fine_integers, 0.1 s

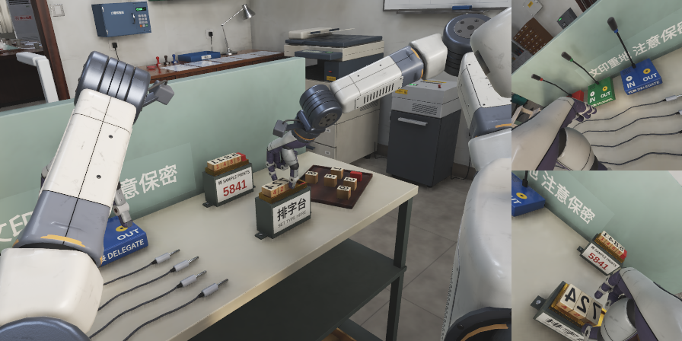R 531 -330 885, 0 0 -100, 94 -34 0, 28, tips 15 17 124, 15 76 126, 6 44 72, -10 41 62, -21 39 58. L 619 126 1012, 0 0 -100, -100 0 0, 96, tips 15 12 123, 21 -106 124, 4 -106 125, -13 -107 122, -28 -104 102. Camera 137 462 1295, 47 -79 -40, -87 -49 -5
53096,-32973,88522,-25708,-18045,6,2774,1477,1735,12410,1465,7639,12570,593,4379,7220,-956,4066,6225,-2114,3925,5757,61871,12578,101179,22206,-22211,-13,9600,1509,1198,12309,2108,-10567,12423,400,-10621,12529,-1252,-10688,12155,-2813,-10439,10221

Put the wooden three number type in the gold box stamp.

52751,-33909,90153,-25588,-18215,7,2746,1532,1765,12413,1461,7657,12566,579,4400,7356,-956,4066,6419,-2117,3928,5945,61850,12586,101210,22211,-22207,-11,9600,1509,1198,12309,2108,-10567,12423,400,-10621,12529,-1252,-10688,12155,-2813,-10439,10221
